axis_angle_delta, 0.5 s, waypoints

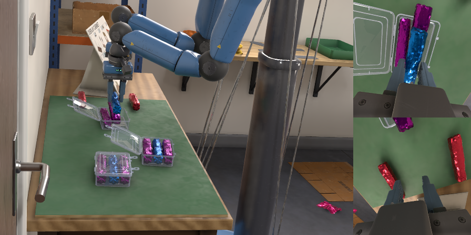R 419 -200 129, 0 0 -100, 99 -17 0, 38. L 440 -2 107, 1 -10 -100, -100 -5 0, 28. Base. Camera 600 1750 639, -20 -93 -32, -98 18 10

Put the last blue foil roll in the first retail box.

right position: 1.8 14.2 -2.0; rotation: -0.75 0.04 0.66 21.3; gripper: 4.2
left position: -0.5 10.5 2.8; rotation: 1.00 0.10 0.00 5.5; gripper: 2.5
base: 0.0 0.0 0.0
